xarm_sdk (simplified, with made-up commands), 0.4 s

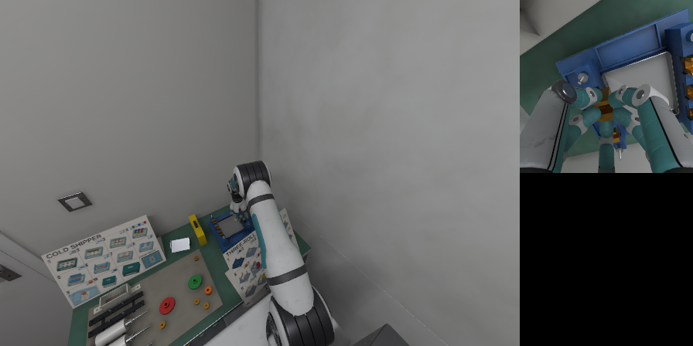R 654 -146 177, -4 -4 -100, 96 27 -5, 23, tips 0 -22 146, 16 -5 144, 9 13 144, -12 17 146, -14 -4 143. Base. Camera 17 138 1033, 67 -44 -60, -55 -83 0
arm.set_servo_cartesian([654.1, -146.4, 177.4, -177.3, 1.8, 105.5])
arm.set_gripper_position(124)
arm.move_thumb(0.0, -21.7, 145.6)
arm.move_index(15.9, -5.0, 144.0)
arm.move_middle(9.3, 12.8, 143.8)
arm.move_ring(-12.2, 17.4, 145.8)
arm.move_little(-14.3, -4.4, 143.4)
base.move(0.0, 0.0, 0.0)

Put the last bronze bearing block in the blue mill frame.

arm.set_servo_cartesian([665.7, -174.2, 151.6, -177.4, 2.3, 111.8])
arm.set_gripper_position(46)
arm.move_thumb(0.0, -16.9, 143.5)
arm.move_index(13.7, -4.5, 143.1)
arm.move_middle(7.3, 11.0, 142.4)
arm.move_ring(-8.4, 10.3, 141.9)
arm.move_little(-14.0, -2.0, 143.1)
base.move(0.0, 0.1, 0.0)
